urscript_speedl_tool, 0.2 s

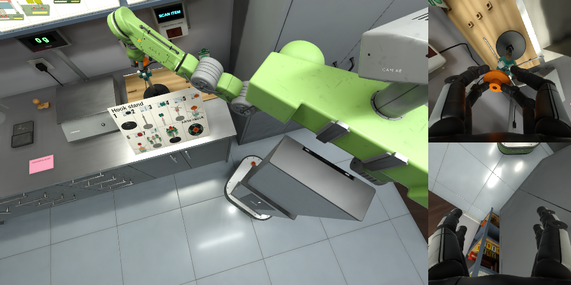R 829 890 513, 0 100 0, -81 0 58, 126, tips 18 -74 147, 18 74 147, -18 74 147, -18 -74 147. L -328 716 615, -12 97 23, -33 18 -93, 35, tips 18 26 147, 18 -25 147, -18 -25 148, -18 9 143. Base. Camera 1032, -2 95 31, 100 2 0

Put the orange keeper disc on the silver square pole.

speedl(in_tool([0.002, 0.001, -0.001, 0.00, 0.00, 0.00]), a=5) # right
rq_move(0) # right
set_thumb([0.000, 0.000, 0.000]) # right
set_index([0.000, 0.000, 0.000]) # right
set_middle([0.000, 0.000, 0.000]) # right
set_ring([0.000, 0.000, 0.000]) # right
speedl(in_tool([-0.023, 0.051, 0.053, 0.00, 0.00, 0.00]), a=5) # left
rq_move(184) # left
set_thumb([0.000, 0.000, 0.000]) # left
set_index([0.000, 0.000, 0.000]) # left
set_middle([0.000, 0.000, 0.000]) # left
set_ring([0.000, 0.000, 0.000]) # left
set_base([0.000, 0.000, 0.00])
